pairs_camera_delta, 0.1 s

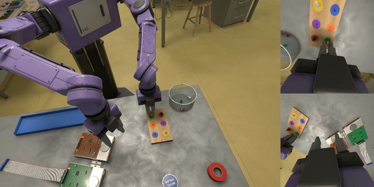R -85 139 523, 22 69 69, -58 66 -47, 50. L 46 79 712, 13 74 66, -98 19 -3, 11. Camera 643, -10 -64 -76

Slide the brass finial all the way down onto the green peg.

R: position x=+0 y=+0 z=+0 | L: position x=+0 y=+1 z=+2 grip=-4
